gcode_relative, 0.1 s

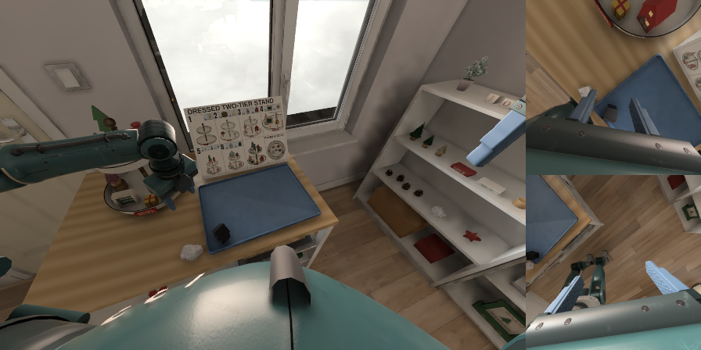R 328 -332 424, 0 0 -100, 0 -100 0, 110. L 385 269 179, 7 15 -99, 90 -44 0, 58. Base. Head 6 46. Camera 109 8 579, 69 7 -72, 11 -99 0

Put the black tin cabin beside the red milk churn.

T2 G91 G1 X-7.5 Y-22.6 Z-11.6 A0.0 B0.0 C-1.3 S58.3
